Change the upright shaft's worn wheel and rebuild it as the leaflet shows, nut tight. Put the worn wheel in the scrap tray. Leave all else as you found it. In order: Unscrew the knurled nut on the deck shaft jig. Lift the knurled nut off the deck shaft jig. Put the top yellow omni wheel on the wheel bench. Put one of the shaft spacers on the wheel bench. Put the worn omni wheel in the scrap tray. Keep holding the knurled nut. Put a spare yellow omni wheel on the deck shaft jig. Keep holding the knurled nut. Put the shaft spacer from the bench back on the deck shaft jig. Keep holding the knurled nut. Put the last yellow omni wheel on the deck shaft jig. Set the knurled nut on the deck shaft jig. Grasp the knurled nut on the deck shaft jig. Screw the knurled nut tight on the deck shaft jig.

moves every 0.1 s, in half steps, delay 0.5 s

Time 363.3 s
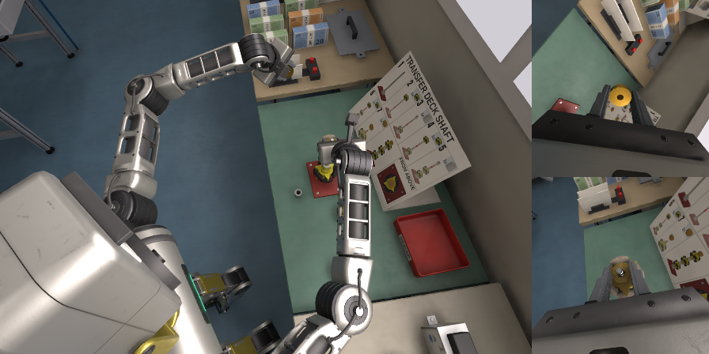C562 R534680370491569572599500512031e526656260 L505665422537579549562440551035e416638379

R572488440
R583506431500506500500
R583514431500514500500
R576526439500524500500
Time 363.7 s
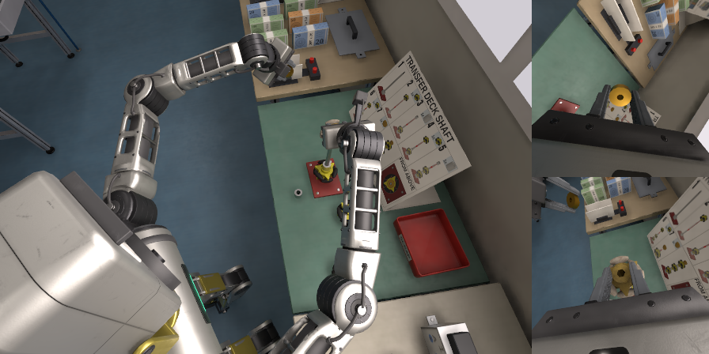C562 R535662369491569572599500512031e526645262 L505665422537579549562440551035e416638379

R567538448500532500500
R556542457500536500500
R550542462500538500500e516528461
R547540466500540500500
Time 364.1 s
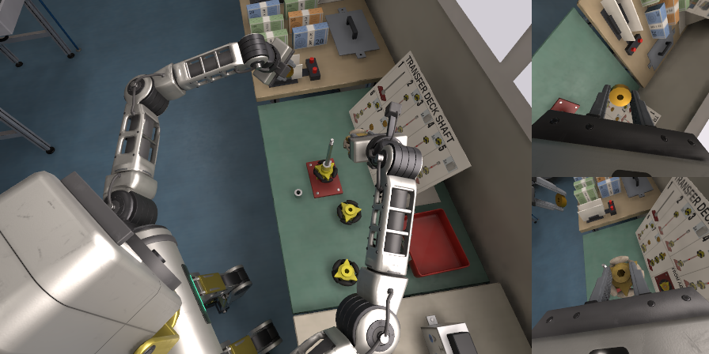C562 R551660356494569573600500508031e534645253 L505665422537579549562440551035e416638379

R547540466500540500500
R547540464500538500500
R546540462500538500500
R546542462500538500500
